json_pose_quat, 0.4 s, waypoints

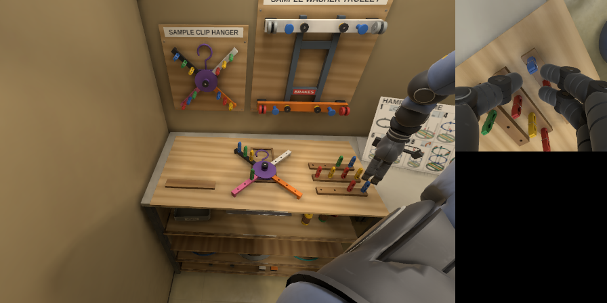R 300 -807 941, -1 1 -100, -31 95 1, 20, tips 0 -22 177, 15 20 178, -15 21 178. Base. Head -32 41. Camera 135 -67 1546, 63 -39 -67, -53 -85 -1
{"arm": {"position": [0.300, -0.807, 0.941], "rotation": [0.003, 0.156, -0.988, -0.004], "gripper": 0.020, "thumb": [0.000, -0.022, 0.177], "index": [0.015, 0.020, 0.178], "middle": [-0.015, 0.021, 0.178]}, "base": [0.000, 0.000, 0.000], "head": [-0.562, 0.720]}

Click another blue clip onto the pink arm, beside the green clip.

{"arm": {"position": [0.301, -0.806, 0.923], "rotation": [0.004, 0.147, -0.989, -0.004], "index": [0.015, 0.021, 0.178]}}
